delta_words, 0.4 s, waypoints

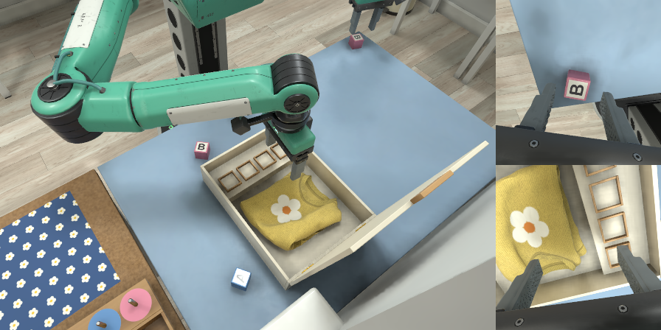R 77 596 392, 1 100 0, -48 0 88, 87. L 342 640 880, 0 100 0, -96 0 -27, 52. Camera 1474, 1 85 53, 100 -1 0

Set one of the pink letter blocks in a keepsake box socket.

R left 95 up 7 away 37 cw 17 L right 0
